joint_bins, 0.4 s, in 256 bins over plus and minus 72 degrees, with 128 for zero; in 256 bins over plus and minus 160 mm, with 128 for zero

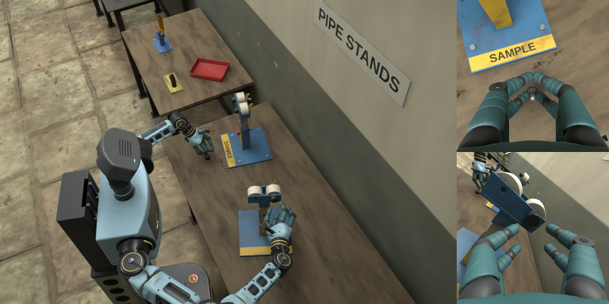R joints 90 48 -107 90 11 37 116, 550 -34 1046, 19 97 -13, 72 -5 69, 39, tips 18 -28 131, 19 27 131, -19 27 131, -19 -27 131. L joints -38 27 47 118 -117 76 -125, 323 481 827, 48 -12 -87, -24 -97 0, 0, tips 19 7 132, 19 -7 132, -19 -12 131, -19 11 132. Torso joints 687. Base. Camera 375 -831 2375, 2 64 -77, 99 -13 -8

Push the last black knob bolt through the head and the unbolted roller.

125 130 131 131 125 127 118 95 128 128 128 128 129 128 128 129 128 128 126 128 128 128 129 129 129 129 129 0 128 127 127 128 130 127 128 131 127 128 124 127 128 128 128 128
